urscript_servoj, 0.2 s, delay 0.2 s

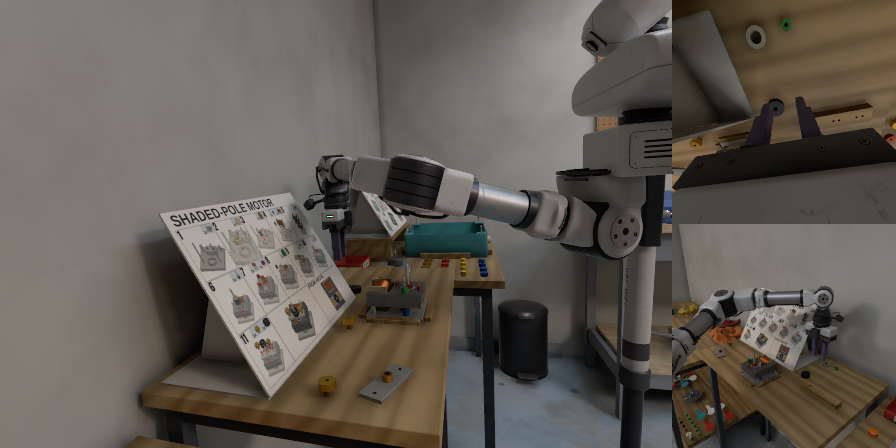R joints -32 107 86 85 73 95 124, 783 -125 94, 0 0 -100, 1 -100 0, 32. Torso joints 550. Base. Camera 470 806 304, 32 -94 -13, -95 -31 -7
servoj([-0.5498, 1.8657, 1.5077, 1.4918, 1.2774, 1.6569, 2.1715])
rq_move(180)
set_torso([0.550])
set_base([0.000, 0.000, 0.0000])

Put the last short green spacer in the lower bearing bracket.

servoj([-0.3176, 1.7829, 1.6068, 1.0984, 1.3678, 1.6315, 2.3520])
set_base([0.000, 0.000, 0.0001])
